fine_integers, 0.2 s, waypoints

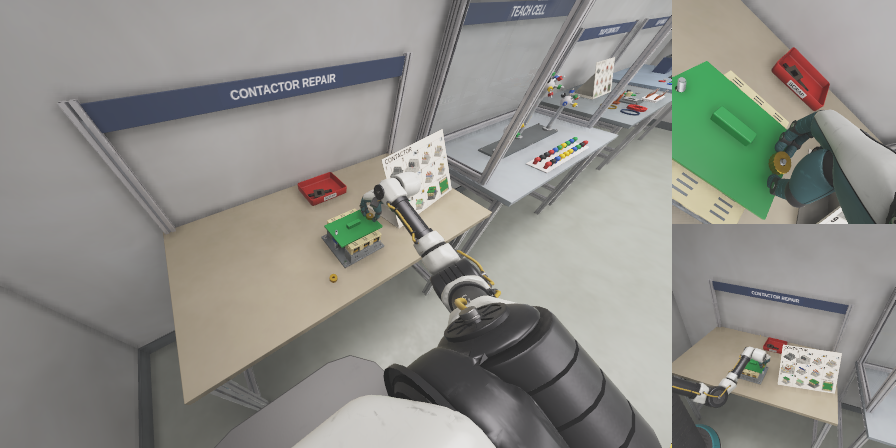R 517 -481 115, 0 -2 -100, 99 11 0, 29, tips 15 25 124, 23 69 126, 6 69 125, -10 40 61, -22 41 55. Base. Head -32 46. Camera 59 -48 709, 59 -36 -72, -52 -85 0
51742,-48057,11519,20908,23333,-215,2917,1533,2511,12419,2340,6931,12571,628,6927,12534,-969,4025,6137,-2220,4060,5518,0,0,0,-5498,8007

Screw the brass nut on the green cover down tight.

51806,-48162,11537,15998,27037,-64,2853,1545,2510,12421,2442,6933,12571,624,6846,12513,-975,3996,6102,-2120,4060,5618,-1,8,-1,-5493,8007
